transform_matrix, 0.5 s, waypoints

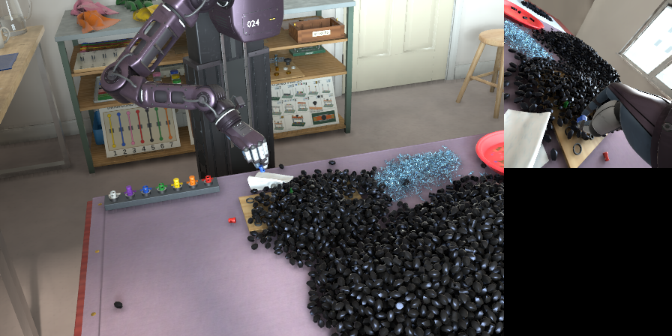R 414 -206 97, 15 16 -98, 96 22 18, 3, tips 12 28 105, 13 50 106, 5 37 60, -8 34 53, -18 33 48. Base. Camera 1402 -781 733, -76 42 -49, 52 85 -7
matrix: -0.247 0.958 0.147 0.414 0.961 0.224 0.161 -0.206 0.122 0.181 -0.976 0.097; gripper: 0.003; thumb: 0.012 0.028 0.105; index: 0.013 0.050 0.106; middle: 0.005 0.037 0.060; ring: -0.008 0.034 0.053; little: -0.018 0.033 0.048
base: 0.000 0.000 0.000

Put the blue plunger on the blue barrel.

matrix: 0.201 0.979 0.041 0.294 0.979 -0.202 0.030 -0.377 0.038 0.034 -0.999 0.096; gripper: 0.000; thumb: 0.012 0.032 0.104; index: 0.014 0.045 0.104; ring: -0.009 0.034 0.053
